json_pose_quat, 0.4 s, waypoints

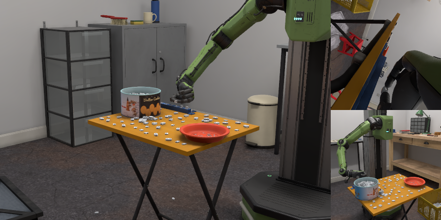R 347 -450 42, 99 -7 -14, 8 100 3, 4, tips 18 33 107, 19 59 108, 7 45 65, -10 43 57. Base. Camera 1784 604 444, -77 -59 -24, -61 79 1
{"arm": {"position": [0.347, -0.450, 0.042], "rotation": [0.654, 0.041, 0.755, -0.013], "gripper": 0.004, "thumb": [0.018, 0.033, 0.107], "index": [0.019, 0.059, 0.108], "middle": [0.007, 0.045, 0.065], "ring": [-0.010, 0.043, 0.057]}, "base": [0.000, 0.000, 0.000]}

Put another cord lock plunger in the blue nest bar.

{"arm": {"position": [0.345, -0.448, 0.038], "rotation": [0.663, 0.041, 0.747, -0.022], "gripper": 0.000, "thumb": [0.018, 0.036, 0.105], "index": [0.019, 0.054, 0.105], "middle": [0.007, 0.045, 0.064]}}
